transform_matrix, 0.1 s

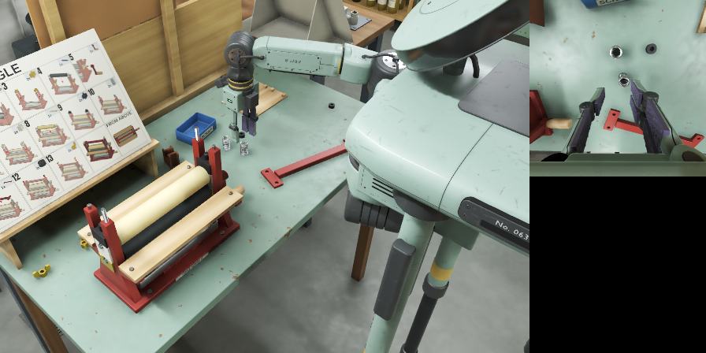R 712 -144 90, 0 1 -100, 1 -100 -1, 42. Base. Camera -56 650 928, 48 -56 -67, -76 -65 0
matrix: 1.000 0.005 -0.002 0.712 0.005 -1.000 0.009 -0.144 -0.002 -0.009 -1.000 0.090; gripper: 0.042
base: 0.000 0.000 0.000

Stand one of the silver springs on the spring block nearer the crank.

matrix: 1.000 0.004 0.003 0.717 0.004 -1.000 0.005 -0.154 0.003 -0.005 -1.000 0.076
